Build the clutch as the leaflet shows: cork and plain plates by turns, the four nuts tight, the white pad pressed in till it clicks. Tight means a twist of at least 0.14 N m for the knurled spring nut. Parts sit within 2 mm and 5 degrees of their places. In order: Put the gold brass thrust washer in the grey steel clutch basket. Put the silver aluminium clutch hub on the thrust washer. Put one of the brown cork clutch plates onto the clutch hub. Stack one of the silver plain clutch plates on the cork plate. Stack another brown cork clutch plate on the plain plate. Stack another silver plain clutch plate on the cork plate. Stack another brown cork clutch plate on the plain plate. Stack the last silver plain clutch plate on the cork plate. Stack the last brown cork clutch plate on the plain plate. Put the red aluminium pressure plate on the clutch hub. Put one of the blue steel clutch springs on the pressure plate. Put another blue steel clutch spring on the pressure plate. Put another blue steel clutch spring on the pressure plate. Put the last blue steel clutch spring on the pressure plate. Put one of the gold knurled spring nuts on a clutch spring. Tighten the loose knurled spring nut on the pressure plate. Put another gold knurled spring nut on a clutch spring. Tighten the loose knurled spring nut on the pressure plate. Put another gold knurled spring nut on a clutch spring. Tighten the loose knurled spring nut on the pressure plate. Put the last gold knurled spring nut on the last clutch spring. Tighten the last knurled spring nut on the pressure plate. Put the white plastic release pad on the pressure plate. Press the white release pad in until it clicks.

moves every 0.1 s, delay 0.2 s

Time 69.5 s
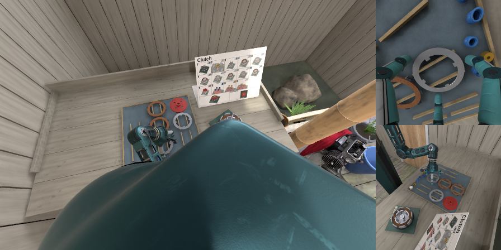C563 R463685313500600500425500434122t500430653i560535652m440535652e483644247 E447563

hold
Rt500504500i495497500m504498500
hold
Rt500504500m504497500
Ri495497500m505497500
Rt500502500i494497501m505497500
Rt500502500m505497501
Rt500501500i494497501m501500501
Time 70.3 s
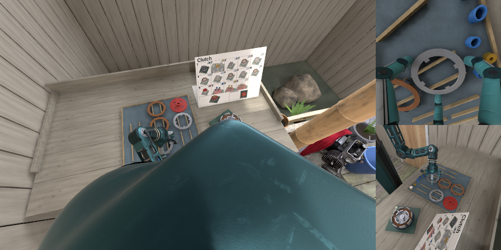C563 R463687314500600500425500434114t500435653i557533652m444533652e483644247 E447563

Rt500502500m505497501
R500501500t500505500i491495500m509495500
hold
R500495500t500505500i491495500m509495500
R500485500500501499500i491495501
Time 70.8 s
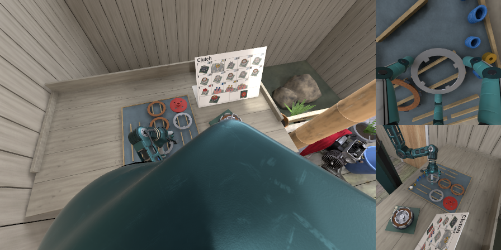C563 R463686313499600500425500434111t500436652i555532652m446531653e483644247 E447563

R501475501500502499500t500506501
R504469502500505500500i492495501
R513473504500508500500
R525482508500510500500
